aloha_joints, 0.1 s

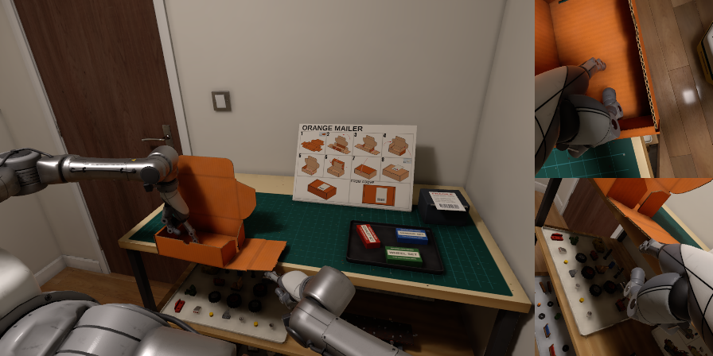R joints 13 79 -45 131 39 -28 27, 498 -289 801, 15 13 -98, 73 66 20, 0, tips 28 89 96, 29 155 105, 6 44 69, -10 41 64. L joints 80 43 -75 101 88 -87 3, 604 135 904, -22 59 -77, -26 73 63, 0, tips 29 -91 94, 29 -159 98, 6 -43 69, -11 -40 62. Torso joints 664. Base. Camera -42 -444 1419, 86 30 -41, 29 -95 -7
[1.399, 0.758, -1.317, 1.759, 1.541, -1.522, 0.050, 0.00, 0.029, -0.091, 0.094, 0.029, -0.159, 0.098, 0.006, -0.043, 0.069, -0.011, -0.040, 0.062, 0.225, 1.373, -0.786, 2.285, 0.673, -0.483, 0.473, 0.00, 0.028, 0.089, 0.096, 0.029, 0.155, 0.105, 0.006, 0.044, 0.069, -0.010, 0.041, 0.064, 0.664, 0.000, 0.000, 0.000]

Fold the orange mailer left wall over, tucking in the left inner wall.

[1.408, 0.726, -1.350, 1.726, 1.541, -1.562, 0.064, 0.00, 0.029, -0.091, 0.095, 0.030, -0.149, 0.110, 0.006, -0.043, 0.069, -0.010, -0.040, 0.062, 0.413, 1.480, -0.880, 2.316, 0.920, -0.474, 0.351, 0.00, 0.029, 0.090, 0.095, 0.029, 0.155, 0.105, 0.006, 0.043, 0.069, -0.011, 0.040, 0.064, 0.663, 0.000, 0.000, 0.000]
